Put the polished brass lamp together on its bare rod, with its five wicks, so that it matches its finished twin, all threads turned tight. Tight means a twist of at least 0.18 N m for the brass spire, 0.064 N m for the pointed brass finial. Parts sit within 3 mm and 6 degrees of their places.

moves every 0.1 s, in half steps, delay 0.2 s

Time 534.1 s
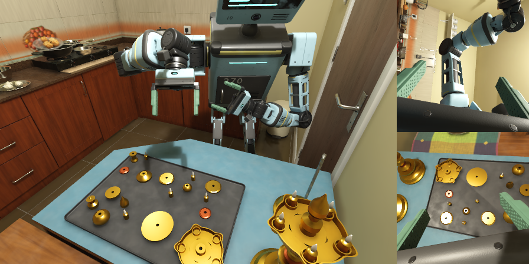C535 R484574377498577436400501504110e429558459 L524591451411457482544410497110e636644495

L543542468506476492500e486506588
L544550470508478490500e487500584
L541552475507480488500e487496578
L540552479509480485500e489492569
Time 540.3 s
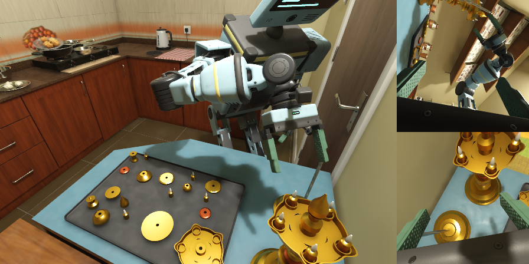C535 R555582330517577438403501475110e479561392 L590615421444479420524403508110e633643539

R405542492500506500500e437512545
R405546494500506500500
R404548498500506500500
R405550502501506502500
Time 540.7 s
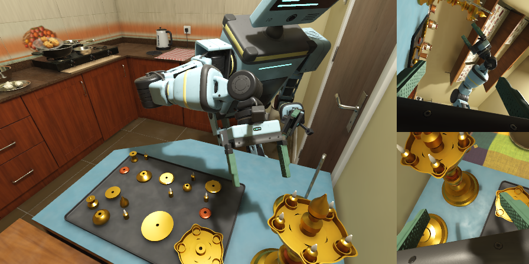C535 R532592327513577437402501480110e461564404 L590615421444479420524403508110e633643539

R409554507501508502500
R412556511500508500500
R414556512500506500500
R412558513500506500500
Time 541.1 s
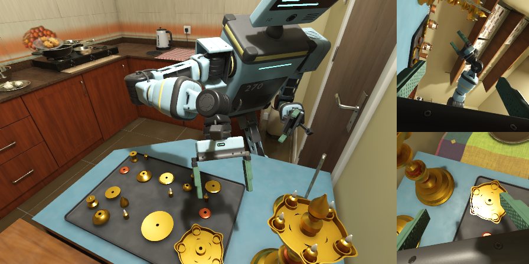C535 R514602328510577437401500485110e453566413 L590615421444479420524403508110e633643539

R412558511500506500500
R412558511500506500500
R414556510500506500500
R415552508
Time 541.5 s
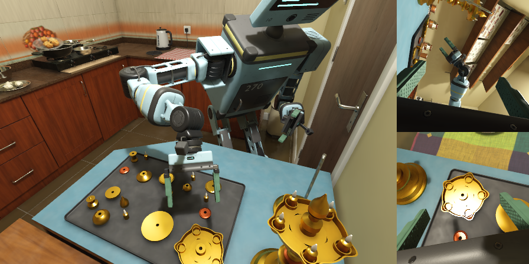C535 R493616330507577436401500490110e443565427 L590615421444479420524403508110e633643539

R417546505500504500500
R421540500500506500500
R437532498
R456522499
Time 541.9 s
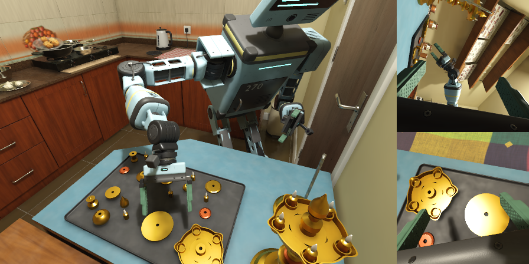C535 R475626331505577436400500493110e439563433 L590615421444479420524403508110e633643539

R477510500
hold
hold
hold
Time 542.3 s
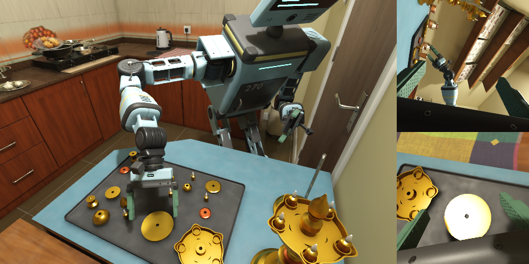C535 R469629331504577436400500493110e439562435 L590615421444479420524403508110e633643539

R502518501
R505538503
R503556503
R502560501
R501552502
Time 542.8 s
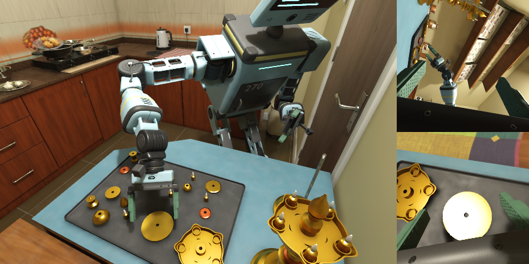C535 R469633332504577436400500493110e439563434 L590615421444479420524403508110e633643539

R500534500
hold
R500504500
hold
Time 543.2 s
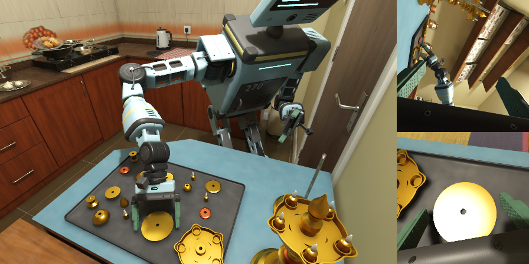C535 R470644332504577436400500493110e441566431 L590615421444479420524403508110e633643539

hold
R501502502499502498460
R501498502499502498460
R502498501499500498460
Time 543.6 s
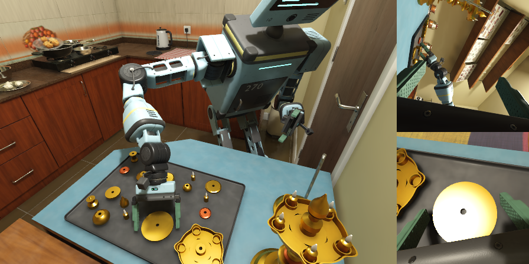C535 R470644332504577436400499493110e441566431 L590615421444479420524403508110e633643539

R502498499500500500460
R502498499500500500490
R502496499500500500490
R502480499499498498490
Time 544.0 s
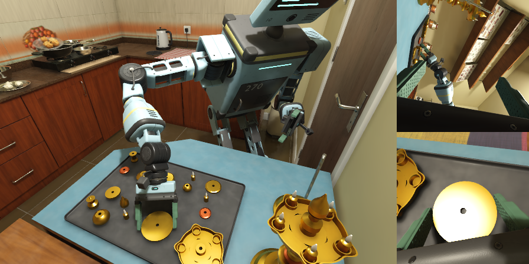C535 R470644332503577436400500494093e441566431 L590615421444479420524403508110e633643539

R500458500
R500430500500500500500
R506410500e488486524
R523406502500498500500e492490517
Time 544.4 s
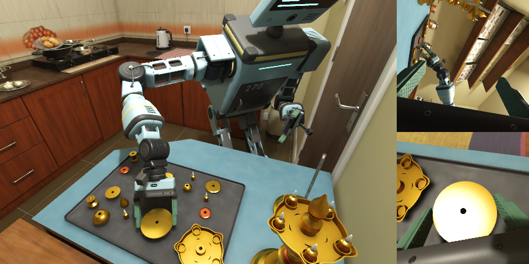C535 R470638332504577436400500494093e440565432 L590615421444479420524403508110e633643539

R545412505500496500500e495494505
R570426507498494501500e502498491
R591442507498492501500
R599450507500492500500
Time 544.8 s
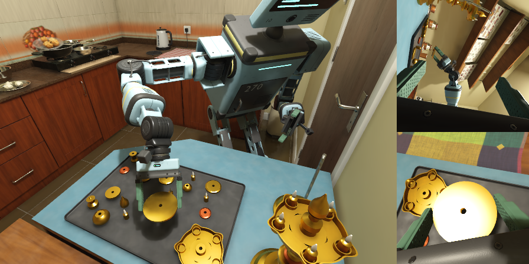C535 R479618333505577436400500492093e439562435 L590615421444479420524403508110e633643539

R597450508500494500500
R597450508500494500500
R597448508499492498500
R598450510499492498500e531502446
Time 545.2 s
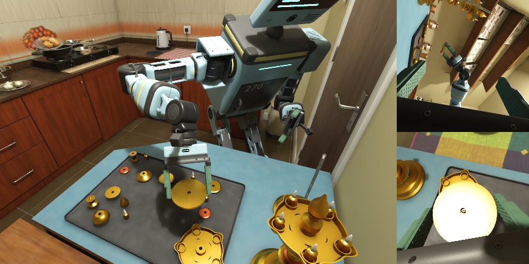C535 R497609334508577436401500487093e441564429 L590615421444479420524403508110e633643539

R597450508500492500500
R597450508498492501500
R596452510500492500500
R596450510500492500500
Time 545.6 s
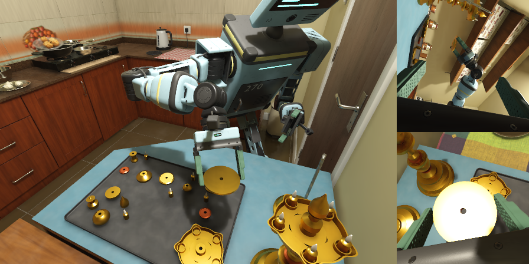C535 R521597336512577437402500481093e451565415 L590615421444479420524403508110e633643539

R597450508500492500500
R597450508500494500500e565486442
R597450508500494500500e570480444
R595450508498492499500e574480450
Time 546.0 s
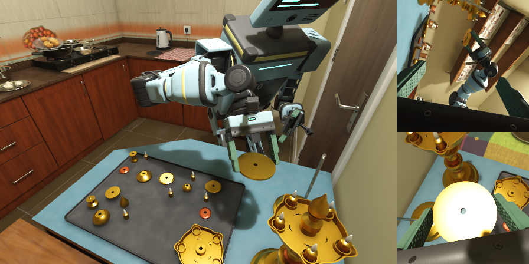C535 R542587338515577438403500476093e464564402 L590615421444479420524403508110e633643539

R595456508498492499500e573480456
R591468509499494498500
R584482507500496500500
R572498506500496500500
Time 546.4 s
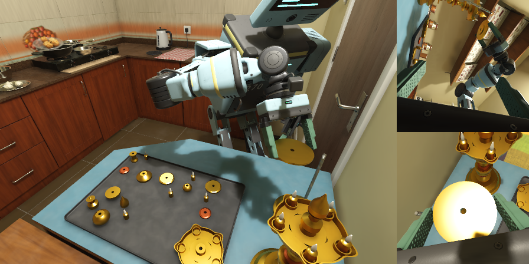C535 R562578340519577439404500471093e480559392 L590615421444479420524403508110e634643539

R564502506
R553506507500496500500
R543506505
R523504502
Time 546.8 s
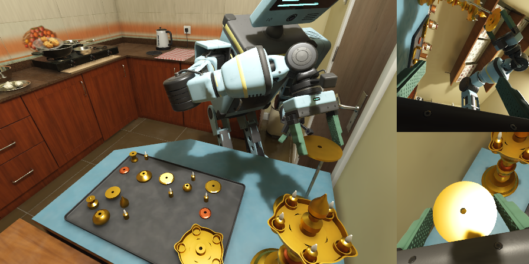C535 R575578341520577439405500469093e490559388 L590615421444479420524403508110e634643539

R506500500
hold
hold
hold
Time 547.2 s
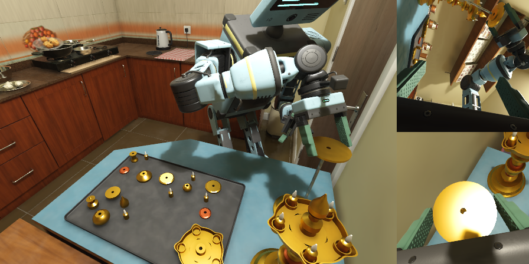C535 R579579341520577439405500468093e495560387 L590615421444479420524403508110e634643539

hold
R501500502
R499504502
R499506504
R501508502
R500508500
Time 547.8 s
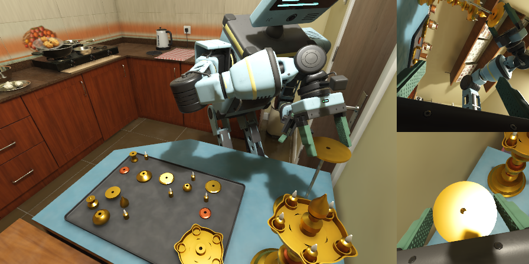C535 R579580342521577439405500468093e495560387 L590615421444479420524403508110e634643539

R500510500
R499506502
R501502502
hold
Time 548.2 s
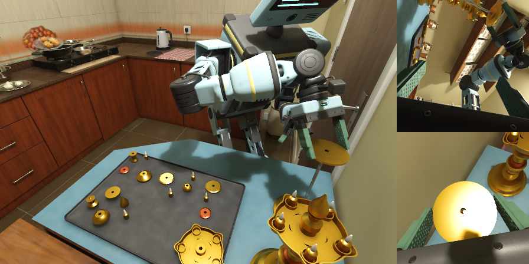C535 R579582342520577439405500468093e494561387 L590615421444479420524403508110e634643539

hold
hold
R498512501
R498530501
R500550500
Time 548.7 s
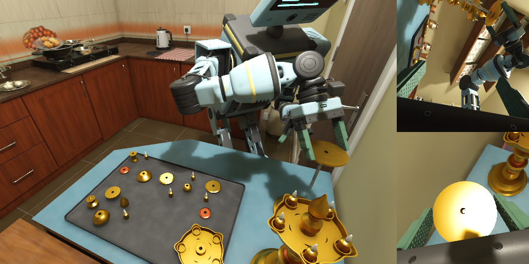C535 R579583342520577439405500468093e494561387 L590615421444479420524403508110e634643539

R500562500e492524502
R500568500e488526503
R498568501e493530504
R500566500e495528503
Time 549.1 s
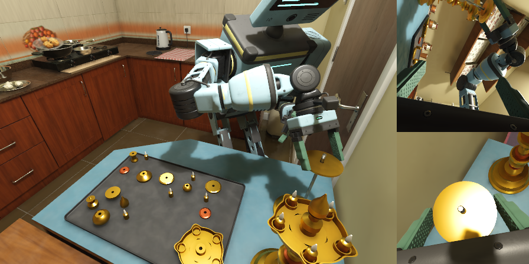C535 R579595342520577439405500468093e492567387 L590615421444479420524403508110e633643539

R500568500
R498568501
R498566501
R500566500
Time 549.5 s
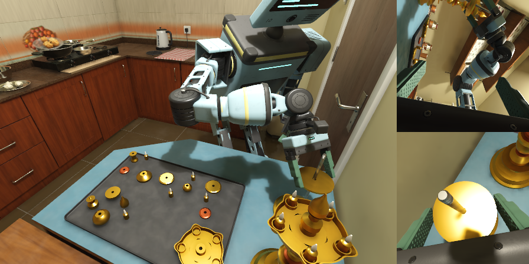C535 R579610342521577439405500468093e491574388 L590615421444479420524403508110e633643539

R500566500
R500566500
R500560500e503522505
R500542500
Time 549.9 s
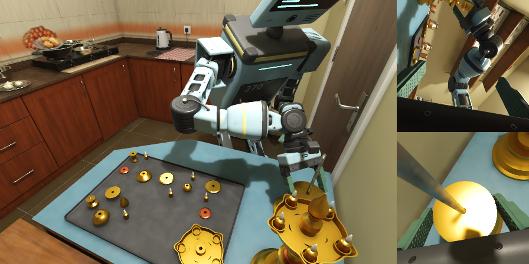C535 R579623342521577439405500468093e491580389 L590615421444479420524403508110e633643539

R500526500
R498514501
hold
hold
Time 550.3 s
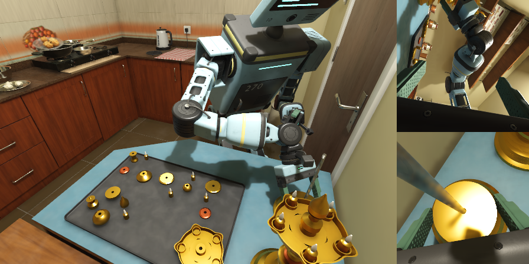C535 R579633342521577439405500468093e492584390 L590615421444479420524403508110e633643539

R499498498500502500515
hold
hold
hold
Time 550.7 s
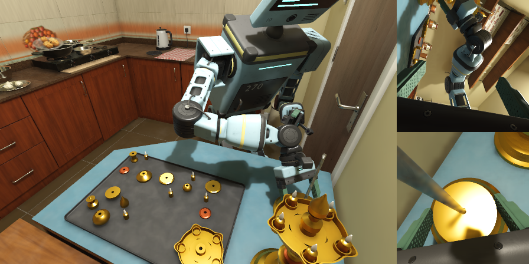C535 R579634341520577439405500469101e492584390 L590615421444479420524403508110e633643539

R501500502
hold
R499498502
R496490516
R489480530
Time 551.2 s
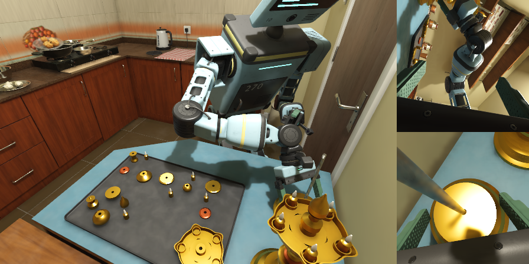C535 R579633342520577439405500468108e492584390 L590615421444479420524403508110e633643539

R479468547
R467456554500504500500
R443450536500512500500
R422454510500518500500e441466518
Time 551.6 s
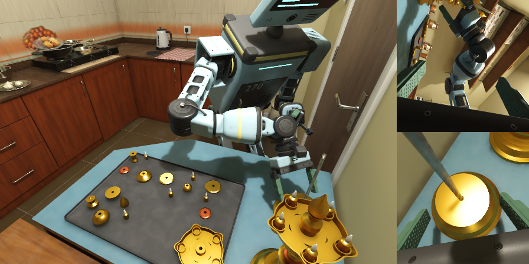C535 R576628349520577439405500469108e488583391 L590615421444479420524403508110e633643539

R403468503501522502500
R393486509501524502500
R392498520500526500500
R391506526500526500500
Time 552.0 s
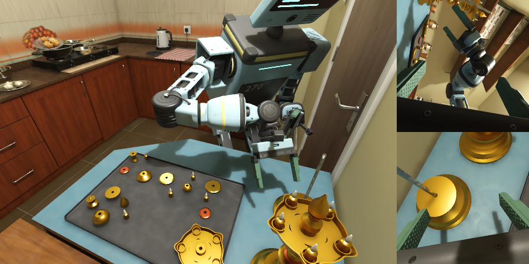C535 R555620353510577436401500484108e472576397 L590615421444479420524403508110e633643539

R392508530501526502500
R392510530501526502500
R392508530500528500500
R392508530500528500500
